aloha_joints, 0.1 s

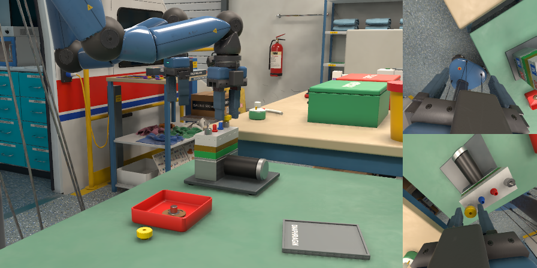R joints -25 25 78 0 -102 82, 537 -7 159, 0 0 -100, -85 -53 0, 36. L joints -8 -1 116 0 -113 26, 414 169 178, 3 0 -100, 31 -95 1, 94. Torso joints 801. Base. Camera 386 -1166 347, 7 98 -20, 100 -7 0
[-0.139, -0.026, 2.030, -0.002, -1.978, 0.451, 1.00, -0.428, 0.428, 1.360, 0.000, -1.789, 1.438, 0.39, 0.801, 0.000, 0.000, 0.000]

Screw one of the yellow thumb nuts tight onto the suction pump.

[-0.138, -0.026, 2.030, -0.002, -1.978, 0.451, 1.00, -0.428, 0.429, 1.358, 0.000, -1.788, 0.967, 0.39, 0.801, 0.000, 0.000, 0.000]
